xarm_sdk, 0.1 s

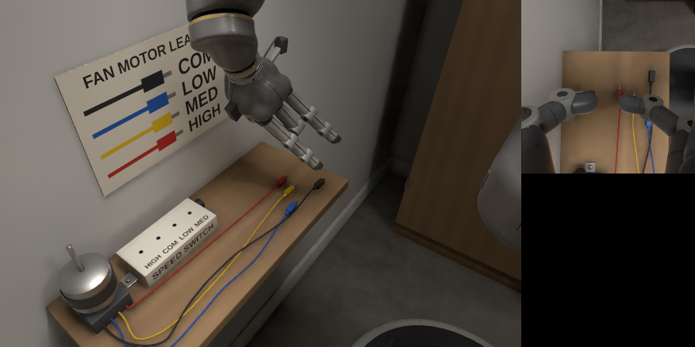R 539 53 986, 6 -47 -88, -100 -2 -6, 22, tips 0 -24 158, 30 120 161, 0 21 160, -30 120 161. Camera 147 535 1399, 51 -57 -65, -76 -65 -3
arm.set_servo_cartesian([538.5, 53.2, 986.4, -176.3, -28.2, -90.9])
arm.set_gripper_position(125)
arm.move_thumb(0.0, -24.2, 158.2)
arm.move_index(30.3, 120.2, 160.9)
arm.move_middle(0.0, 21.5, 159.8)
arm.move_ring(-30.3, 120.2, 160.9)

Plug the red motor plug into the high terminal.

arm.set_servo_cartesian([540.3, 68.0, 974.4, -177.8, -30.0, -83.2])
arm.set_gripper_position(127)
arm.move_thumb(0.0, -23.9, 158.4)
arm.move_index(30.3, 123.7, 157.5)
arm.move_middle(0.0, 22.5, 160.3)
arm.move_ring(-30.3, 123.7, 157.5)
